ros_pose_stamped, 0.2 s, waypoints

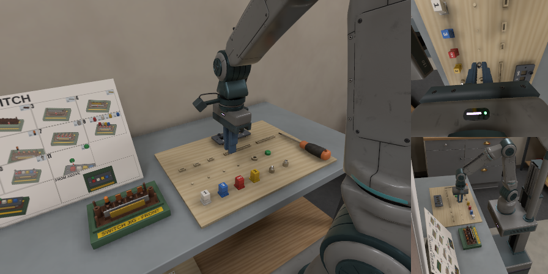R 442 -23 938, 1 0 -100, 100 0 1, 11. Camera 14 280 1270, 77 -41 -49, -49 -87 -4
pose: {position: {x: 0.4417, y: -0.0231, z: 0.9384}, orientation: {x: 0.708, y: 0.706, z: 0.003, w: 0.002}}
gripper: {position: 0.0111}

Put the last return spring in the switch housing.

pose: {position: {x: 0.4408, y: 0.0719, z: 0.9447}, orientation: {x: 0.710, y: 0.705, z: -0.001, w: 0.003}}
gripper: {position: 0.0000}
